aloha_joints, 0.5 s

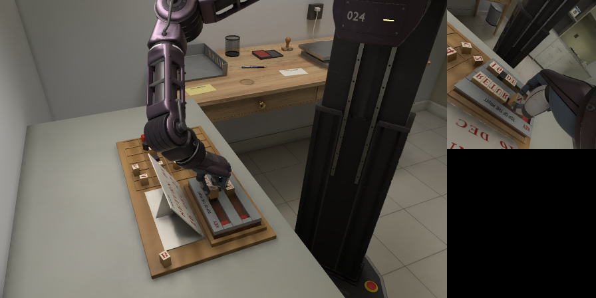R joints 66 42 -107 73 -62 71 54, 393 -201 88, 0 0 -100, -81 58 0, 7, tips 14 25 104, 14 52 105, 5 38 53, -8 36 47, -18 35 43. Torso joints 821. Base. Camera 874 130 591, -70 -44 -56, -54 84 0
[1.159, 0.731, -1.871, 1.270, -1.083, 1.236, 0.950, 0.09, 0.014, 0.025, 0.104, 0.014, 0.052, 0.105, 0.005, 0.038, 0.053, -0.008, 0.036, 0.047, -0.018, 0.035, 0.043, 0.821, 0.000, 0.000, 0.000]

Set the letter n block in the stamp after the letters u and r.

[1.109, 0.689, -1.869, 1.188, -1.079, 1.226, 0.907, 0.00, 0.016, 0.042, 0.099, 0.016, 0.037, 0.099, 0.005, 0.037, 0.054, -0.008, 0.036, 0.047, -0.018, 0.035, 0.043, 0.821, 0.000, 0.000, 0.000]
